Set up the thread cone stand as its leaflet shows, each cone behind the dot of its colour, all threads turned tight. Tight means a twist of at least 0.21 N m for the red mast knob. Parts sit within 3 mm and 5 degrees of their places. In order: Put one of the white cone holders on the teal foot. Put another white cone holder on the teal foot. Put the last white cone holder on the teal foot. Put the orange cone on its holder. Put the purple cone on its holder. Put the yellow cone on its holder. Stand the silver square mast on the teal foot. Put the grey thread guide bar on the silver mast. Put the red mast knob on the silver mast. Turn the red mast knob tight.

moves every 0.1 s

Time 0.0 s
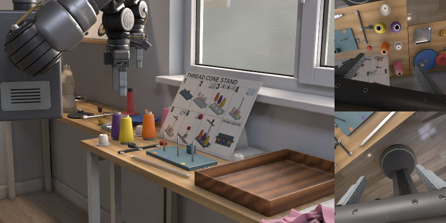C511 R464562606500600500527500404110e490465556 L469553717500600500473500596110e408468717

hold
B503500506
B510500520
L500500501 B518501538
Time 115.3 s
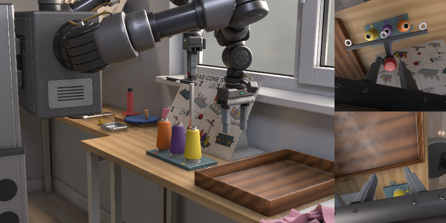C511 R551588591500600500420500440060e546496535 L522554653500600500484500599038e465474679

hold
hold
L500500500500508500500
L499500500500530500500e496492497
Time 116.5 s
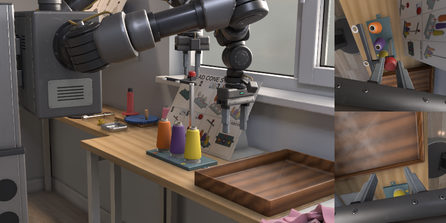C511 R551588591500600500420500440060e546496535 L522554653500600500599500512026e461464672

L500500500499558500500e498496497
L499500500499559500500e499499500
L500500500499558500500e500501502
L500500500500558500500e501501502
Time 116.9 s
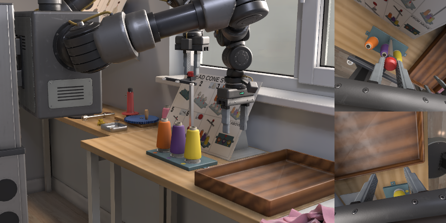C511 R551588591500600500420500440060e546496535 L521554654500600500575500434026e460463671

L500500499500558500500
L500500499499558500500e499499500
L499500499499558500500e499502503
L500500500499559500500e500502505
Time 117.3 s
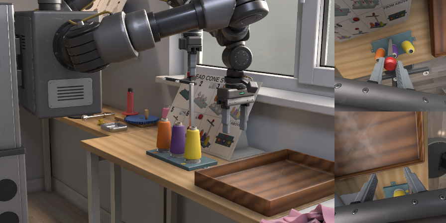C511 R551588591500600500420500440060e546496535 L521554653500600501502501400026e460463670

L500500500499558500500e500500503
L500500499499558500500e500501503
L499500499499558500500e499501503
L500500499499558501500e500502503
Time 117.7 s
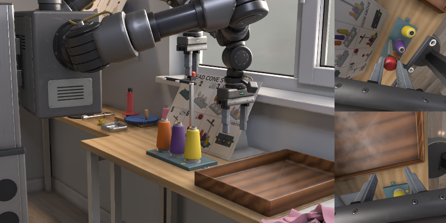C511 R551588591500600500420500440060e546496535 L522554653500600501428501431026e460463670

L500500500499558501500
L499500500499557501500e500500501
L499500500499558501500e500501502
L499500499499558501500
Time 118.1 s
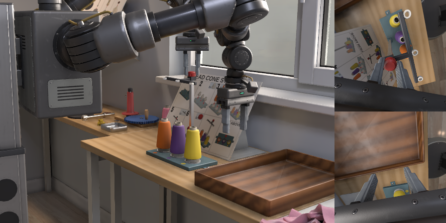C511 R551588591500600500420500440060e546496535 L522554653501600500400500507026e460463671

L499500499500558501500e498495493
L499500499500558500500
L499500500500550500500
L500500500499528500500
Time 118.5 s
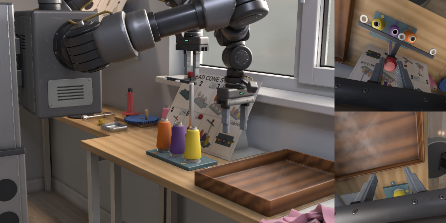C511 R551588591500600500420500440060e546496535 L521554653500600500435500576026e459460667

L500500500
hold
hold
L500500500500500500512
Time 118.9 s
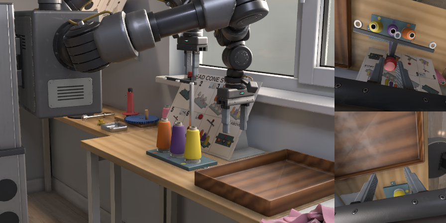C511 R551588591500600500420500440060e546496535 L521554653500600500441500581026e459460667

hold
hold
hold
L499500500499498500500
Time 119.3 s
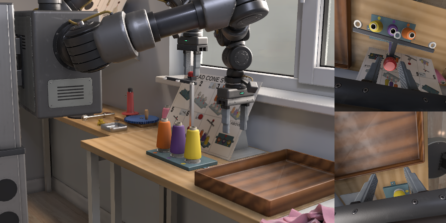C511 R551588591500600500420500440060e546496535 L522554653500600500441500581038e459460667

L499500500500481500500
L500500500500459500500
L501500500500446500500
L500500500500442500500
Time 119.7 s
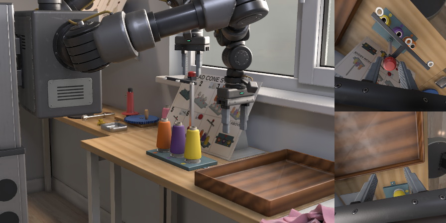C511 R551588591500600500420500440060e546496535 L522554653500600500407500535038e460462670

L499500500500442500500
L500499500500441500500
L500500500500443500500
L500500500500442500500
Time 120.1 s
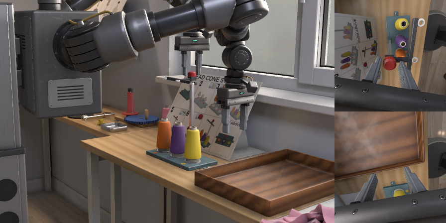C511 R551588591500600500420500440060e546496535 L521554653500600500411500454038e462467674

L500500500500442500500
L500500500500441500500
L499500500500442500500
L499500500500443500500e502505503
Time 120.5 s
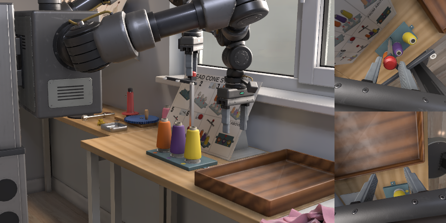C511 R551588591500600500420500440060e546496535 L521554653500600500474500403038e464472678

L500500500500442500500e501502500
L500500499500442500500e500500498
L500500499499441500500e501501500
L500500500500441500500e500500500
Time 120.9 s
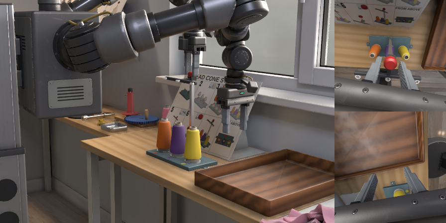C511 R551588591500600500420500440060e546496535 L522554653500600500554500416038e464472678

L500500501500442501500e500499499
L499500500500442501500e501501500
L500499500500442500500e500500501
L500500500500442500500e498498500
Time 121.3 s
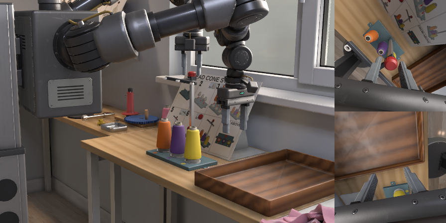C511 R551588591500600500420500440060e546496535 L522554653500600500599500484038e465473678

L500500500500442500500e499500500
L499500500500442500500e500500500
L499500500500442500500e500500500
L500500500500442500500e500500500
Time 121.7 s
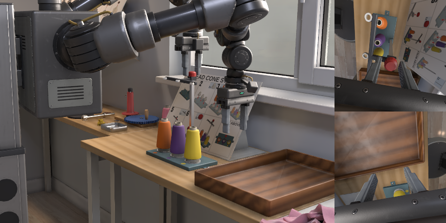C511 R551588591500600500420500440060e546496535 L521554653500600500578500562038e464472678

L500500500500442500500e500500500
L500500500500442500500e501501501
L500500500500442500500e500501500
L500500500499444500500
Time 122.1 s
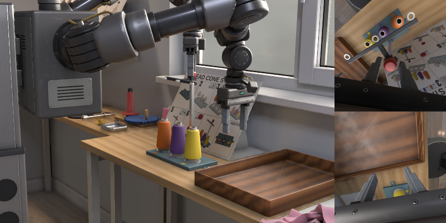C511 R551588591500600500420500440060e546496535 L522554653500600500507500600038e465473678

L500499500499460500500
L499500500500483500500e501501500
L499500500
L499500499500500500462
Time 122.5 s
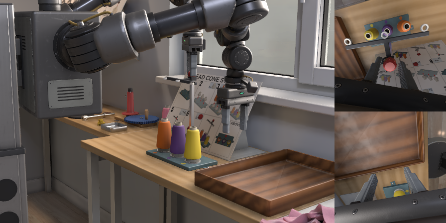C511 R551588591500600500420500440060e546496535 L521554653500600500481500598038e465474679

L500499500
hold
hold
L500500500500502500500
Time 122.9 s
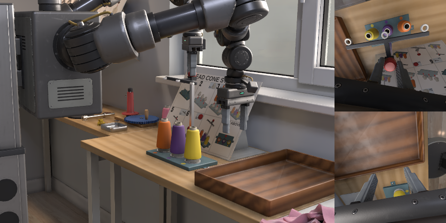C511 R551588591500600500420500440060e546496535 L522554653500600499481501598026e465474679

L500500499500518500500
L500500499500538500500
L500500500500550500500
L500500500500553500500e495488493
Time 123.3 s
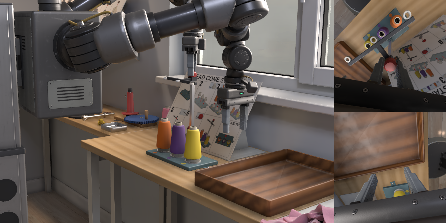C511 R551588591500600500420500440060e546496535 L522554653500600500534500594026e464472678

L499500500500554500500
L499500499500554500500
L500500499500553500500e494489492
L500500500499554500500
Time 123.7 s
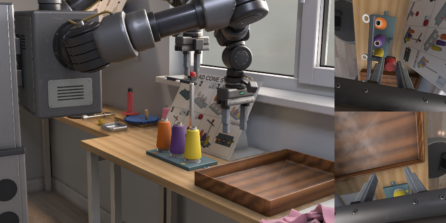C511 R551588591500600500420500440060e546496535 L522554653500600500590500543026e462467674

L500500500499553500500
L499500500499553500500
L499500500500553500500
L499500500500554500500e499498497
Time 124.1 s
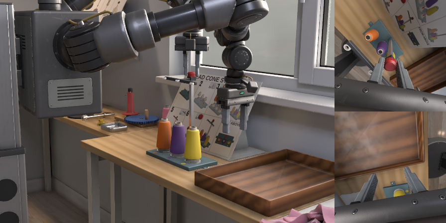C511 R551588591500600500420500440060e546496535 L521554653500600500595500469026e460463671

L500500499500554500500e501502501
L500500500500553500500
L500500500500553500500e500500500
L500500500499553500500e500502503
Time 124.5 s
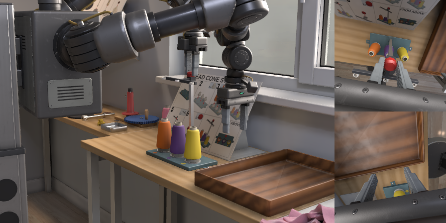C511 R551588591500600500420500440060e546496535 L521554653500600500547500412026e460463670

L500500500499554500500e500501502
L500500500499554499500e499499502
L500500499499553499500e500500503
L500500499499553500500e500501502
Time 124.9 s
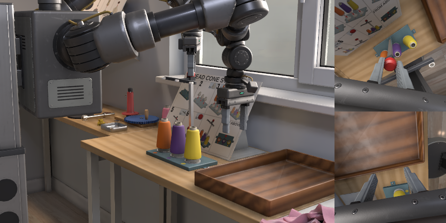C511 R551588591500600500420500440060e546496535 L521554653500600501473501404026e460463670

L500500499499545500500
L500500499499532500500e500502504
L500500499499525500500
L500500500499523500500
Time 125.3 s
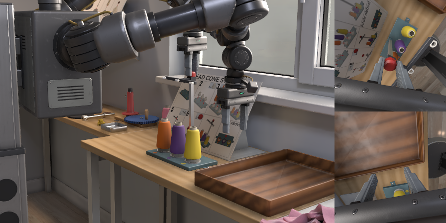C511 R551588591500600500420500440060e546496535 L522554653500600501432501426026e461463670

L499500500499523500500e500501503
L499500499499523500500
L499500500499523501500
L499500500499522501500
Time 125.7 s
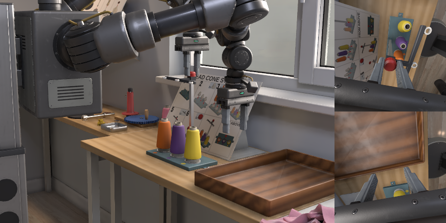C511 R551588591500600500420500440060e546496535 L522554653500600500412500452026e460463670

L499500500499518501500
L500500500500497500500
hold
hold
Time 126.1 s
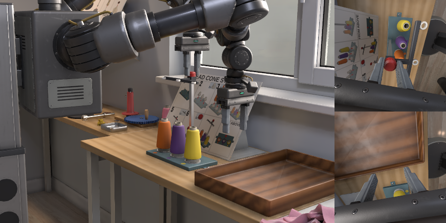C511 R551588591500600500420500440060e546496535 L522554653500600500412500453026e460463670

L500500501500499500500
hold
L499500500500501500500
L500500500500506500500
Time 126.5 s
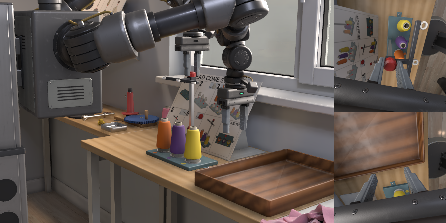C511 R551588591500600500420500440060e546496535 L522554653500600500411500454026e460463670

L500500500500512500500e502503502
L501500500500516500500
L501500501500516500500
L500500501500517500500
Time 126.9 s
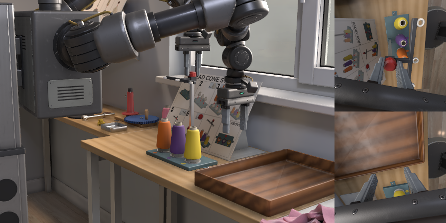C511 R551588591500600500420500440060e546496535 L522554654500600500404500473026e460463670

L500500500501516500500e500500500
L500500500501510500500
L500500500500505500500
hold
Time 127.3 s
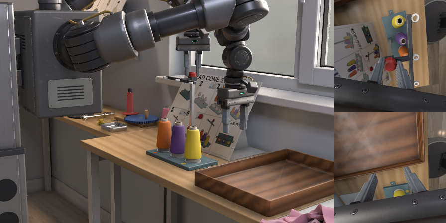C511 R551588591500600500420500440060e546496535 L522554653500600500401500485026e461464670

hold
L499500500500499500500
L499500500500496500500
L500500500500492500500
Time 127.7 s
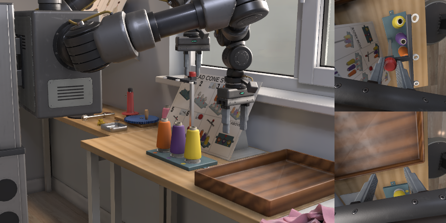C511 R551588591500600500420500440060e546496535 L522554653500600500402500481026e461464671

L500500500500489500500
L500500500500490500500
L500500500500494500520
L500500500500497500500
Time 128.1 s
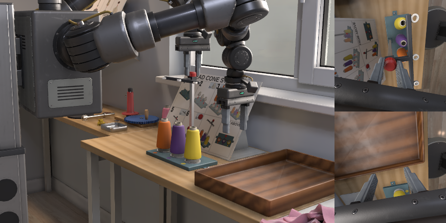C511 R551588591500600500420500440060e546496535 L522554653500600500405500470026e461464671

hold
hold
hold
hold
L500498500
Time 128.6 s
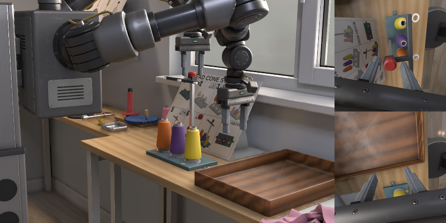C511 R551588591500600500420500440060e546496535 L522554653500600500405500469046e461464671

L500493500
L499486500
L497475498
L493466495500500500524
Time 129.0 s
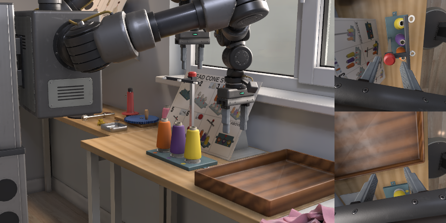C511 R551588591500600500420500440060e546496535 L521547653500600500405500469046e459461670

L485465488
L478471484
L480481486
L486489490
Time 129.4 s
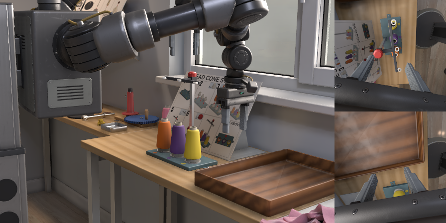C511 R551588591500600500420500440060e546496535 L514536647501600500405501470070e452454668

L493495495
hold
hold
hold
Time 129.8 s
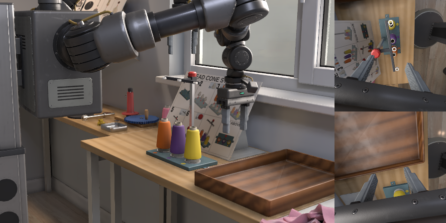C511 R551588591500600500420500440060e546496535 L513535647500600500405500469070e450453668

hold
hold
hold
hold
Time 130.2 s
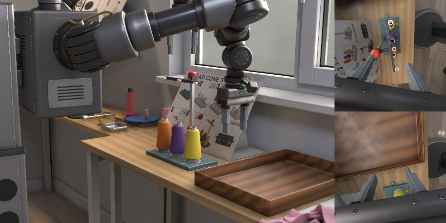C511 R551588591500600500420500440060e546496535 L513535647500600500405500469070e451453668

hold
hold
hold
hold
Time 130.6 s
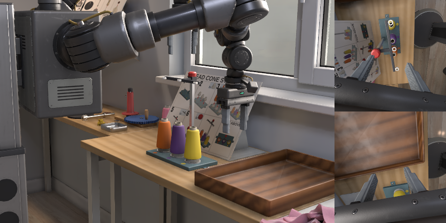C511 R551588591500600500420500440060e546496535 L513535647500600500405500469070e451453668

done
